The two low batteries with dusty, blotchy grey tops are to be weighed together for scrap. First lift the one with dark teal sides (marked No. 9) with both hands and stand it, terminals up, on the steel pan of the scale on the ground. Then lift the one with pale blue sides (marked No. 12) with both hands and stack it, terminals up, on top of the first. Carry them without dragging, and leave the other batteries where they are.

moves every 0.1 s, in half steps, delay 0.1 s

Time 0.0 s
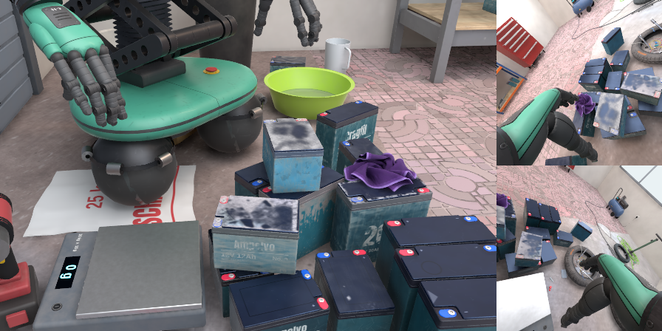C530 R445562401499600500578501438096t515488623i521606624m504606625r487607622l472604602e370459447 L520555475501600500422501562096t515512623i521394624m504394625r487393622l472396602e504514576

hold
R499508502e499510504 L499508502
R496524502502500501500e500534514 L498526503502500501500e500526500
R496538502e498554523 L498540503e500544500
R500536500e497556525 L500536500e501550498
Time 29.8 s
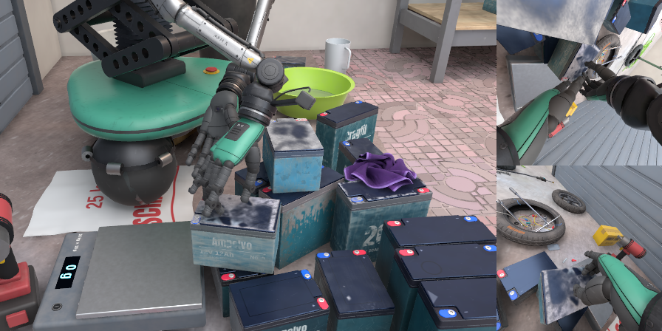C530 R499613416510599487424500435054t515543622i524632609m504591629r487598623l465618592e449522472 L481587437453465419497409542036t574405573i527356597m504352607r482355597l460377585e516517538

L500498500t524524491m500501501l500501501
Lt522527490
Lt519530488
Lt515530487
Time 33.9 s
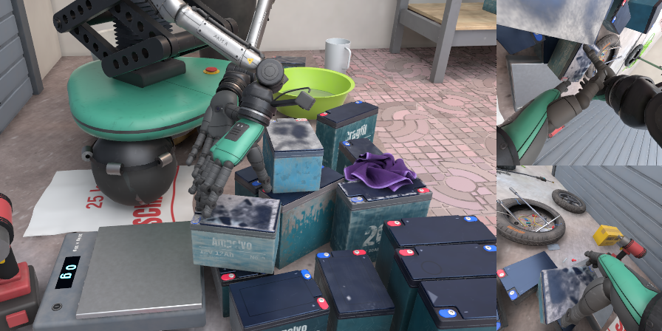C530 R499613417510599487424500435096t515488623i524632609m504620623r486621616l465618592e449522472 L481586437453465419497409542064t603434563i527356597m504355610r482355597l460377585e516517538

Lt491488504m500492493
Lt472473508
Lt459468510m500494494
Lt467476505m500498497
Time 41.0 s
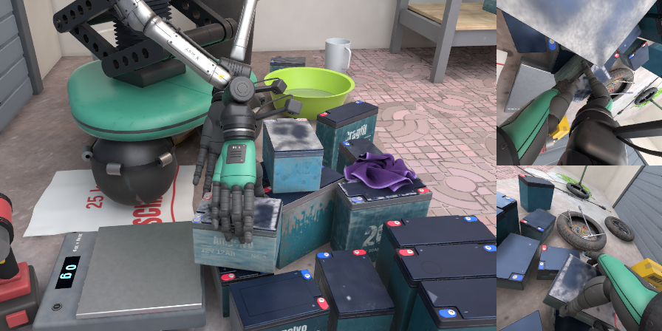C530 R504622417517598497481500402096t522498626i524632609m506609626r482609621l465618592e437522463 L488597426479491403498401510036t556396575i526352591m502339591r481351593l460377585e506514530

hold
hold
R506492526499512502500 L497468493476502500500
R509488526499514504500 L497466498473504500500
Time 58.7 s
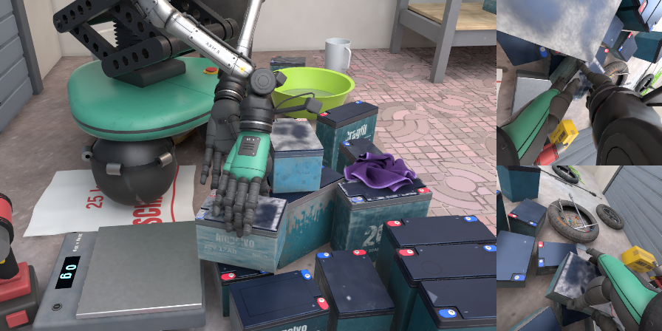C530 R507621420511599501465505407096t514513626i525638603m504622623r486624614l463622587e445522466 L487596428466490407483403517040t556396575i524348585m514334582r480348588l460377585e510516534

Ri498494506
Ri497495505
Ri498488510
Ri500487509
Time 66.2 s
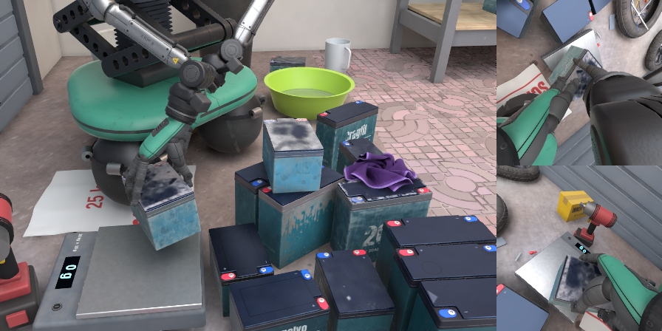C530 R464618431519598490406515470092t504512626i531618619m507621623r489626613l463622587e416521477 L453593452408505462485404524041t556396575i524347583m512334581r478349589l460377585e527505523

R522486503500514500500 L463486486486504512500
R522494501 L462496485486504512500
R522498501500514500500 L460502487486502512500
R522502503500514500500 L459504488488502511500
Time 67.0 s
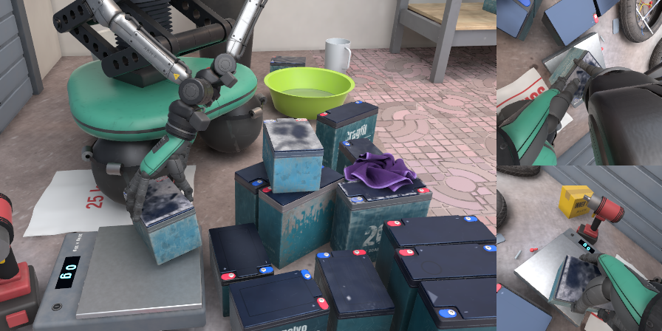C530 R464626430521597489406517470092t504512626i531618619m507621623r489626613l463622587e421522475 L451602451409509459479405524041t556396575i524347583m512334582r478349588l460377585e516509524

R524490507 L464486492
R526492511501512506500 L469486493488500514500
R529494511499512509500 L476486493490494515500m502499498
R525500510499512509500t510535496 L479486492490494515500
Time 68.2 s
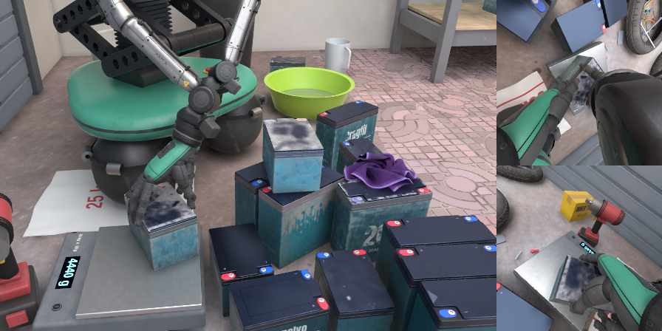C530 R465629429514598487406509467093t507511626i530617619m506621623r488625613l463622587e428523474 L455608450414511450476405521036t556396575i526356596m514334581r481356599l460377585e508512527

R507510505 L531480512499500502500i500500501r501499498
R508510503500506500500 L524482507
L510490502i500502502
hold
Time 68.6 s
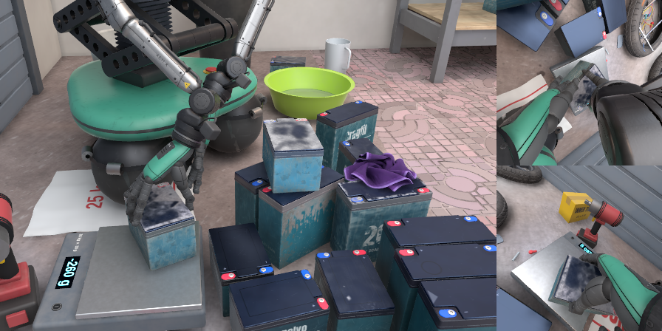C530 R464629429512598487406507467093t509511626i529618619m504621623r486624614l463622587e428523474 L460605452414511450476405521036t556396575i526356596m514334581r482358601l460377585e519511529

hold
Rt502514500i502507495m499494502r499505497
Rt498479497i502506496m500513494r499512492 L500500500
Ri503506496m501515493r498513490
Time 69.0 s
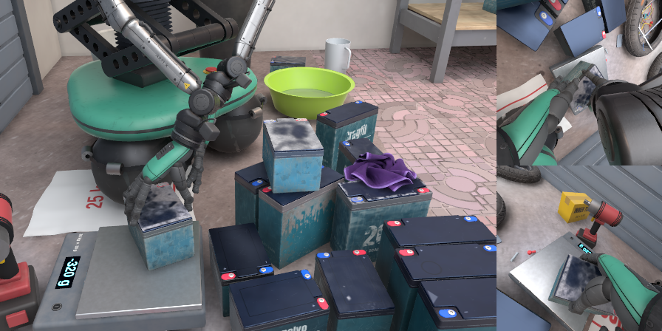C530 R464630429512598487406507468095t509513626i530621616m504624621r485628612l463622587e429523473 L460605452414510450476405522036t556396575i526357597m514334581r482358601l460377585e519511529

Ri503509493m501514491r498511490
Ri503508493m501508495r499503497
R501498498i501507494m500498502r501495504 L500498500
Ri496500500m500493505r501492507
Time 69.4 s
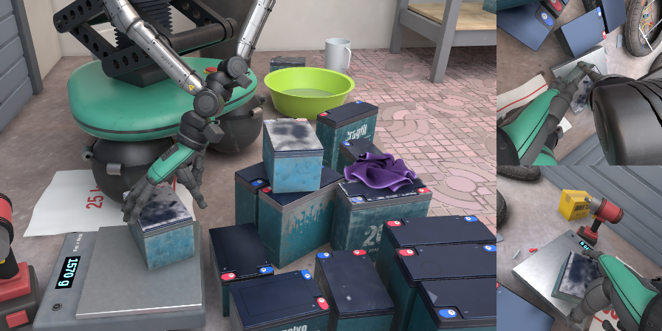C530 R466631430513598487405508469096t507491623i533631609m504639613r483640602l463622587e431523473 L460605452414510450476405521036t556396575i526357597m514334581r482358601l460377585e519511529

Ri493496504m499492505r501493506
Rr501492507
R502500501r501492507
Rm500497502r501491507 L500500500
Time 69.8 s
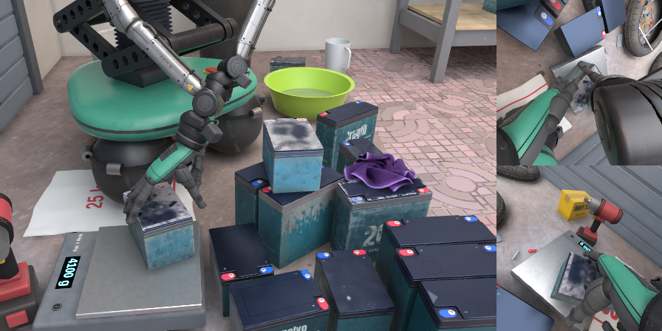C530 R465630430512598487405508470096t507490623i527630611m504632618r484634608l463622587e431523473 L460605452414510450476405521036t556396575i526357597m514334581r482358601l460377585e519511529

Ri500499501m500497502r501488508
R503496500r501487508e495498494 L500498500
R500472500r500487508e470498498 L504486501503496500500
R498444499m499500500r500487507 L508472503506490502500
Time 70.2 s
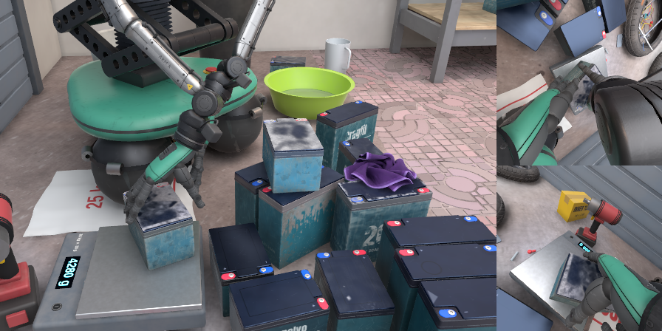C530 R464630429512598487405507469096t507490623i527629612m504630620r485630611l463622587e430523473 L460604452414510450476405521036t556396575i526357597m514334581r482358601l460377585e519511529

R498428499498492499500m500501499r499491505 L512464504509482504500
R498424499500484500500i499500500m500502499r499503499 L517464507513478506500
R502426501499474502500i498500500r500510495 L524464507516472509500
R505430503497466500500r500509494 L530464509516470511500e537510558
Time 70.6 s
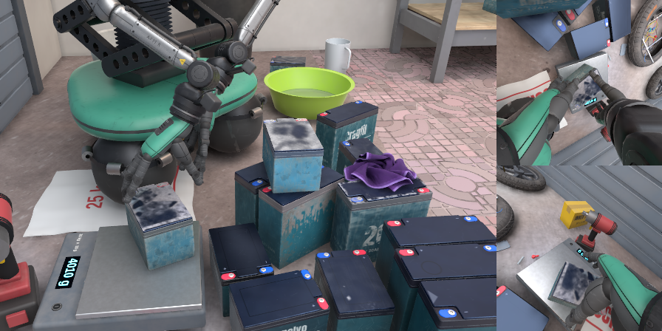C530 R465615429513598488408508462096t507490623i527629612m504631619r484623615l463622587e419522475 L463597453421512440477403510036t556396575i526357597m514334581r482358601l460377585e530511534

R508438506497460500500i498500500r500506496 L535464510518470513500e529514567
R513444506499460502500 L539466510518470513500e521516568
R517452507498460503500 L538466509518468513500e510516566
R521458508496460502500 L535468510516468511500e505514559
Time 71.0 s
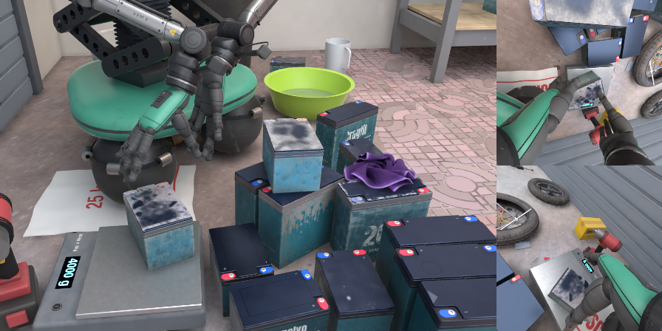C530 R466604430515598490419506441096t507490623i524629612m504631619r484631610l463622587e407518473 L470591454433515427483402495036t556396575i526357597m514334581r482358601l460377585e536513546

R524464507497462500500 L535468510516468511500e503510551
R526470508499462502500 L538472512518468513500e505506545
R529474511499460502500 L540474513518470513500
R531478512497460500500 L540476513516470511500
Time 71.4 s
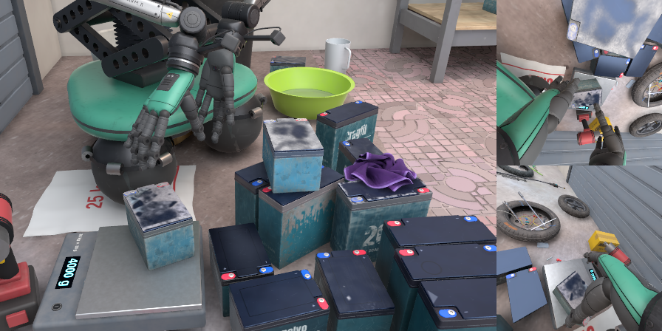C530 R472596432516598493442504419096t507490623i524629612m504631619r484631610l463622587e402515469 L480584456452522415496403477036t556396575i526357597m514334581r482358601l460377585e537515558

R534484511497462500500e492490473 L541478514516468511500
R537486514497462500500 L542482517518468513500
R538490512499462502500 L542486517518470513500
R540494513499462502500 L541490519518470513500
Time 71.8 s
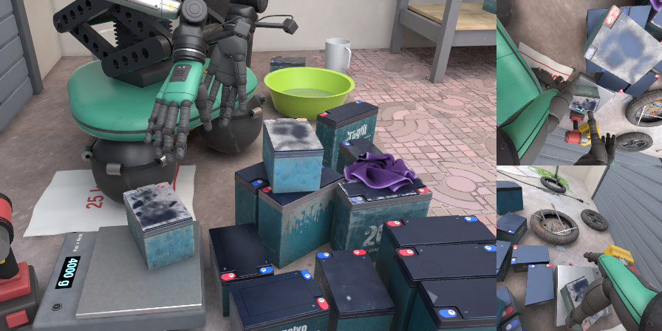C530 R480592435517598496467502406096t507490623i524629612m504631619r484631610l463622587e401513464 L490580460470530409511407465036t556396575i526357597m514334581r482358601l460377585e538515565

R540496513497462500500 L541492519517468514500
R541498514497460500500 L541494519517468514500
R541498514499460502500 L541498522517470514500e513492516
R542498513499462502500 L539498520517470514500e516490511
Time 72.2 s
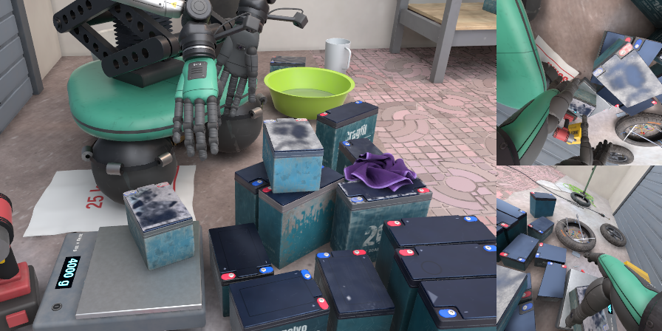C530 R487592438517599499491501400096t507490623i524629612m504631619r484631610l463622587e402513460 L498580463485538409527413459036t556396575i526357597m514334581r482358601l460377585e539515570

R543498515499462502500 L538502519518470513500
R543498515497462500500e516496474 L536502518518470513500
R543498515497462500500 L536502518517470514500
R541500514499462502500 L535502517516470516500
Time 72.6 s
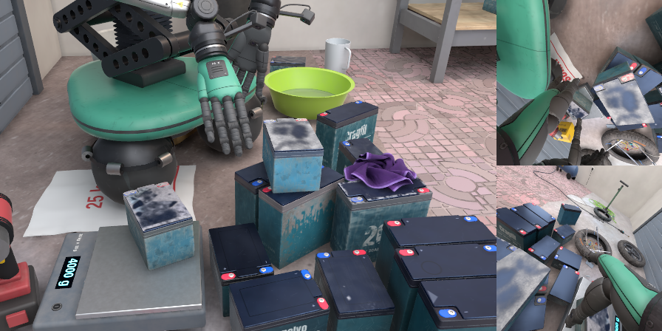C530 R496592441515599502519499402096t507490623i524629612m504631619r484631610l463622587e405513455 L507580468500549413545422456036t556396575i527357597m514334581r482358601l460377585e541513573

R540500516499460502500 L533506516518470515500
R541498514498460499500 L531506512518470515500
R541498514498462499500 L529506511517470514500
R540498513499462502500 L526508511516470516500
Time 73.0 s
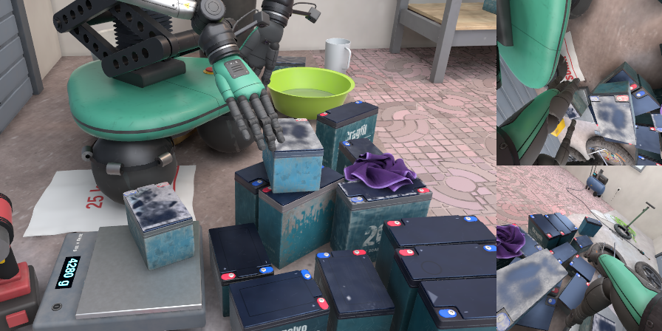C530 R505592444513599505546498411096t507490623i524629612m504631619r484631610l463622587e409512451 L514582471512560421562434459036t556396575i527357597m514334581r482358601l460377585e541513575

R537498514499462502500 L526508508517472517500
R536498511499462502500e523492467 L523510506517472517500
R534500511499462502500e524490466 L520508502517472517500
R532498510497462500500 L519512504517472517500
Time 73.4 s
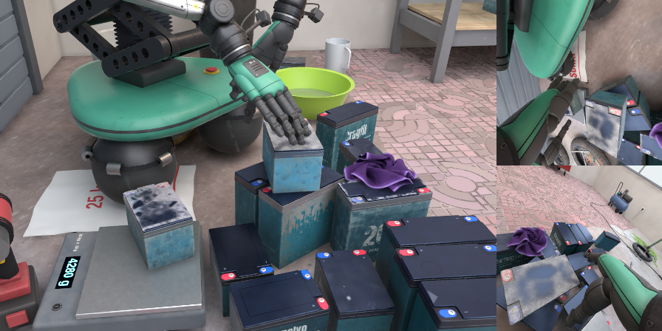C530 R514592447509599507571498430096t507490623i524629612m504631619r484631610l463622587e413511446 L520584474520572434579449468036t556396575i527357597m514334581r482358601l460377585e540513574

R529498511497462500500 L520510499516472519500
R525500510499460502500 L514512500518472520500
R524500507499460502500 L512512496518472520500
R521500505499462502500 L511512495517472517500
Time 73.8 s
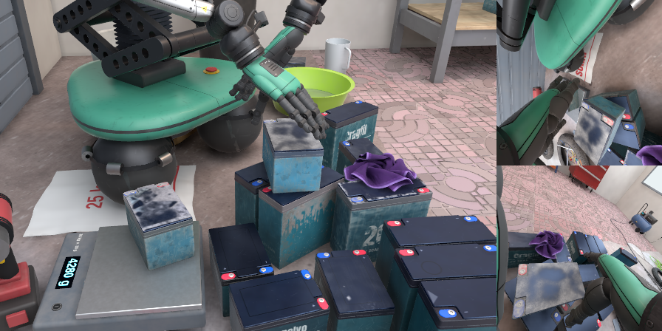C530 R519592449506599508588498453096t507490623i524629612m504631619r484631610l463622587e418509440 L524587474521583448591464480036t556396575i527357597m514334581r482358601l460377585e539514571

R518502505499462502500 L509512494516474519500
R514502505498462499500 L507512493518474520500
R509500504498462499500 L503512492518474520500
R505502503499462502500 L501512491517474521500
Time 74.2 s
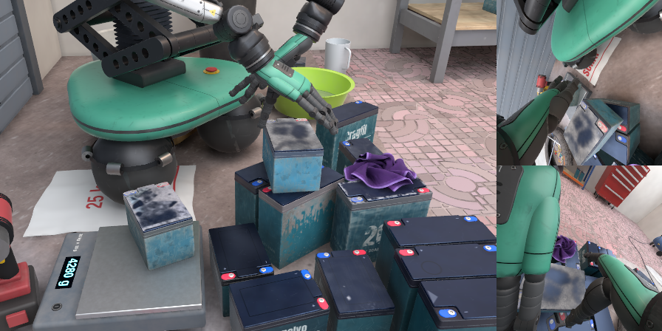C530 R523593450504600508597499476096t507490623i524629612m504631619r484631610l463622587e424505433 L525590474518590461597478492036t556396575i527357597m514334581r482358601l460377585e538515566

R504500501499464502500 L502514494515478520500
R502500501499466502500e538464463 L502514494515480518500
R500500500499474502500 L501512496512484514500
R500500497499482502500 L500510497508490510500
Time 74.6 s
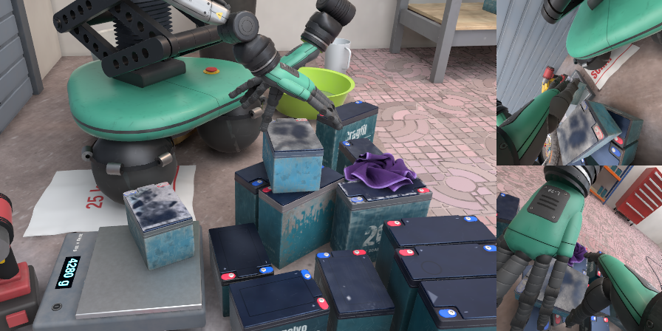C530 R523593451500600507600499505096t507490623i524629612m504631619r484631610l463622587e431499426 L525593473508597476599494509036t556396575i527357597m514334581r482358601l460377585e536516561

R500500500500490500500 L498506499
R500498500500496500500 L500502500
hold
L500500500500498500500
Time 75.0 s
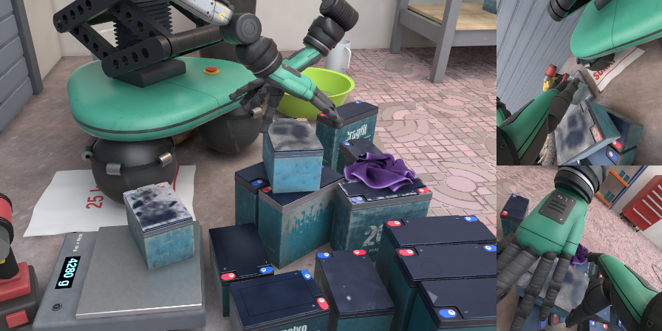C530 R523593451499600507599500511096t507490623i524629612m504631619r484631610l463622587e434496423 L525595473506597478599497512036t556396575i527357597m514334581r482358601l460377585e535516559

hold
L500498500500500500500
Lt519511501i499506507m491509515r501498498l502503503
Lt522516504i498504505m490509515r502504504
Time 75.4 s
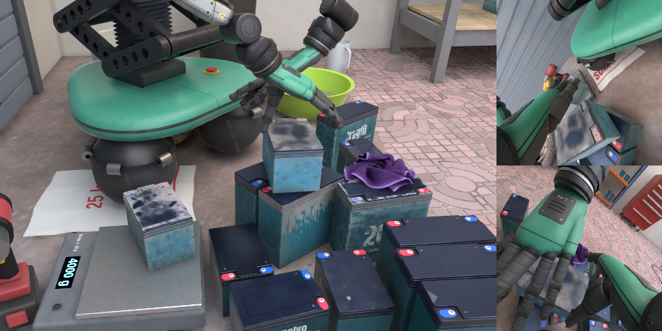C530 R523593451499600507599500511096t507490623i524629612m504631619r484631610l463622587e434496423 L525595472506597478599497512036t556396575i526357597m514334581r482358601l460377585e535516559

Lt521516505i498505506m491509515l501502503
Lt516517504i499506506m497511513r501506506
Lt514516503i499508507m499512513r501506505
Lt514520504i499509508m500512512
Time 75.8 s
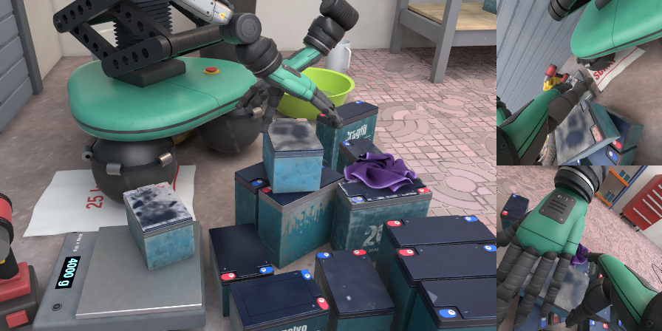C530 R523593451499600507599500511096t507490623i524629612m504631619r484631610l463622587e434496423 L525594472506597478599497512045t581416580i525364606m504348602r484363606l461379588e535516559

Lt514522502i499507506m500513511l500500499
Lt509524507m500514510r500504502l500499499
L500500500t505526510i500503502m500513509r500504502l500500499
Lt501528511m500510506r500505503
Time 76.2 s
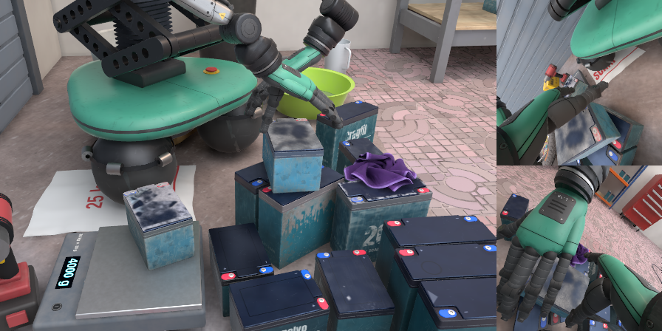C530 R523593451499600507599500511096t507490623i524629612m504631619r484631610l463622587e434496423 L525595472506597478599497512059t597443585i524373613m504365616r485369610l461379588e535516559

Lt499526509m500506503l500501501
Lt497523507
Lt496524506
Lt495525504
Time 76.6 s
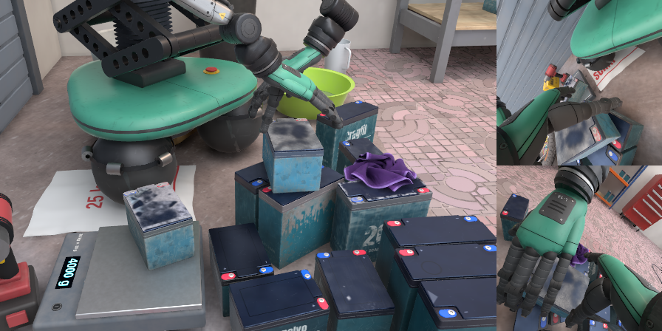C530 R523593451499600507599500511096t507490623i524629612m504631619r484631610l463622587e434496423 L525595472506597478599497512083t596471596i524374613m504373621r485372613l461380588e535516559

Re491512509 Lt495525502
Re479524519 Lt491523503
Re473530528 Lt488517505
R502498501e474532533 Lt487511506
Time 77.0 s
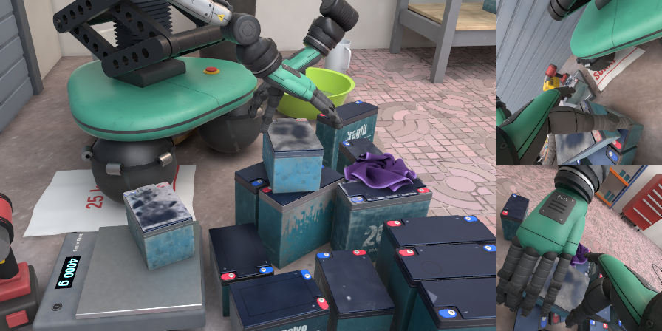C530 R523593451499600507599500511096t507490623i524629612m504631619r484631610l463622587e432498425 L525595472506597478599497512096t587503602i524374613m504373621r485373613l461380589e535516559

Re475534536 Lt486506508
Re475534539 Lt484504508
Re477534543 Lt482503509
Re478534548 Lt483502507
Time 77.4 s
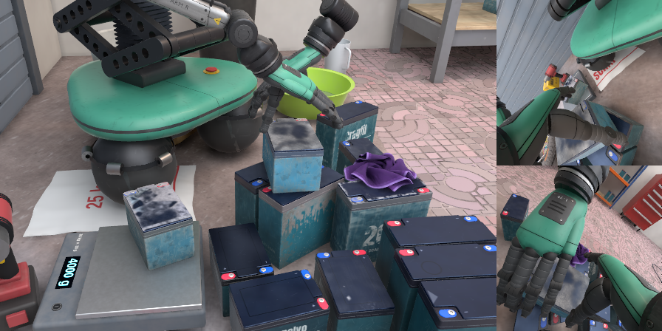C530 R523593451499600507599500511096t507490623i524629612m504631619r484631610l463622587e427505432 L525595472506597478599497512096t568512612i524374613m504373621r485373613l461380589e535516559

Re480534552 Lt482501506
Re484534555 Lt482501505
Re489526544 Lt480500505
Lt478499504
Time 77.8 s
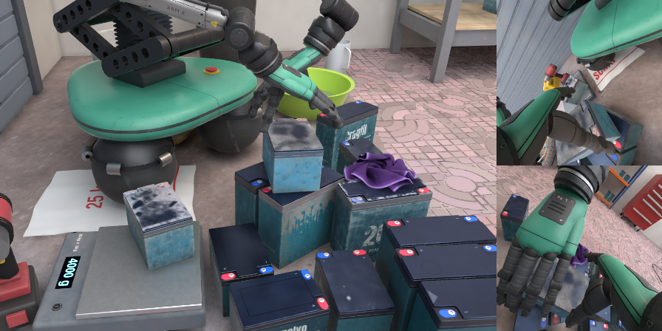C530 R523593451499600507599500511096t507490623i524629612m504631619r484631610l463622587e423512443 L525595472506597478599497512096t545514620i524374613m504373621r485373613l461380589e535516559

Lt479499503
Lt481499501
Lt488499500
R498500499
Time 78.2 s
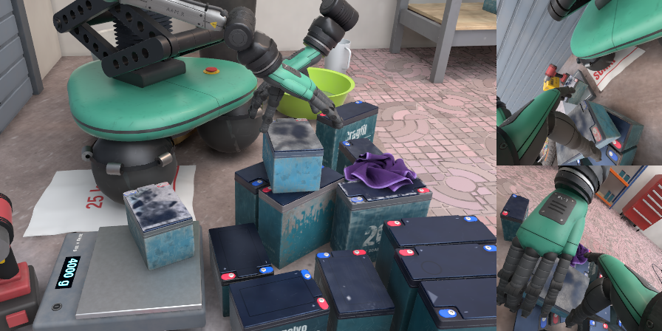C530 R523593451499600507599500511096t507490623i524629612m504631619r484631610l463622587e422514445 L525595472506597478599497512096t522513623i524374613m504373621r485373613l461380589e535516559

R496512499500496500500 L503510500500498500500
R493524500500492500500 L507524497500494500500t499500500
R493534500500492500500 L508532496500492500500
R493536500500492500500 L508534496500494500500
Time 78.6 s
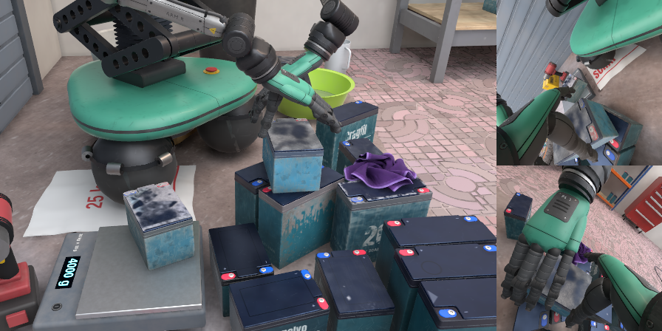C530 R522596451499600507599500515096t507490623i524629612m504631619r484631610l463622587e423513445 L526598472506597478599497515096t515512623i524374613m504373621r485373613l461380589e535516558

R496532499500494500500 L506532499500496500500
R499526502 L501526498
R499520502 L500518500
R500512500 L500512500
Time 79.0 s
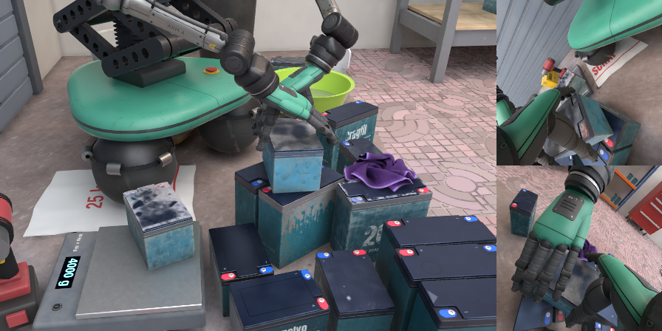C530 R521603451499600507598500518096t507490623i524629612m504631619r484631610l463622587e426514445 L527604472507597479598497517096t515512623i524374613m504373621r485373613l461380589e533517554

R500506500 L500506500
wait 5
L499500502
hold
hold
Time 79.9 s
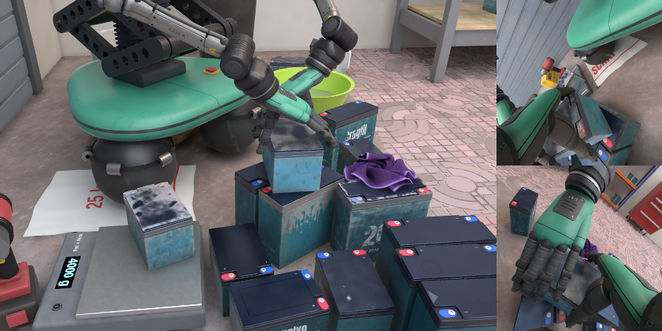C530 R521604451499600507598500518096t507490623i524629612m504631619r484631610l463622587e427514445 L527606472507597479598497517096t515512623i524374613m504373621r485373613l461380589e532517553

hold
Ri499493505m500489505r502490506
Rm500485507
Ri499494504m500485506r501491505
Rm499484505r500496502
Rm498484504r500498501
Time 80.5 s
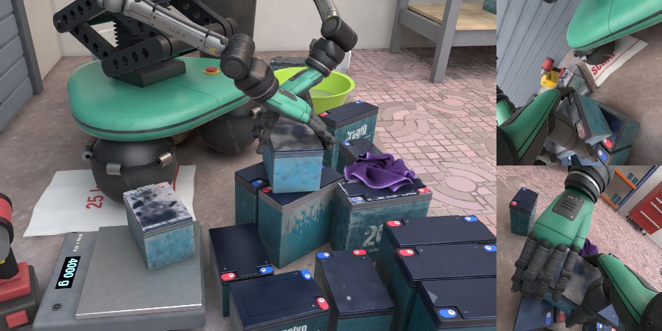C530 R521604451499600507598500518096t507490623i523622616m504618625r486622616l463622587e427514445 L527606472507597479598497517096t515512623i524374613m504373621r485373613l461380589e532517553

Rm499484503
Rm501484503
Rm502484503
R496502499500500500500m503484502 L500500500
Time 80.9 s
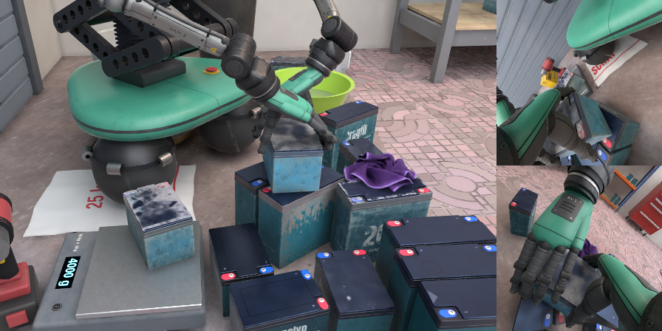C530 R522604451499600507598500518096t507490623i523622617m503610627r486620617l463622587e427514445 L527606472507597479598497517096t515512623i524374613m504373621r485373613l461380589e532517553

Rm504484502
R493502500m504484502
Rm503484502
Rt501505501
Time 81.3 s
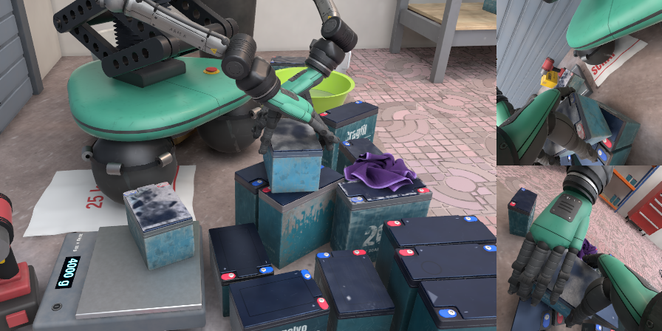C530 R522604451500600507598499518096t507490623i523622617m505608628r486620617l463622587e427514445 L527606472507597479598497517096t515512623i524374613m504373621r485373613l461380589e532517553

Rt502512502
Rt504524504
Rt504531503
Rt504534501
